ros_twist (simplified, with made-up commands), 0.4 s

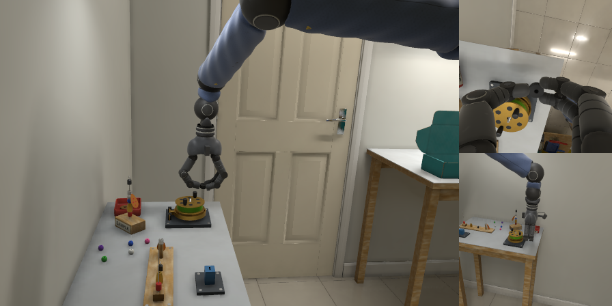R 597 -811 70, 1 0 -100, -99 15 -1, 15, tips 0 -21 158, 15 16 159, -15 17 160. Base. Camera 1007 336 505, -39 -89 -25, -92 39 5

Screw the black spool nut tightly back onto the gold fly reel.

twist: {linear: {x: 0.013, y: 0.014, z: 0.062}, angular: {x: 0.00, y: 0.00, z: 0.44}}
gripper: {position: 0.000}
thumb: {thumb_x: 0.000, thumb_y: 0.000, thumb_z: 0.000}
index: {index_x: 0.000, index_y: 0.000, index_z: 0.000}
middle: {middle_x: 0.000, middle_y: 0.000, middle_z: 0.000}
cmd_vel: {linear: {x: 0.000, y: 0.000}, angular: {z: 0.000}}
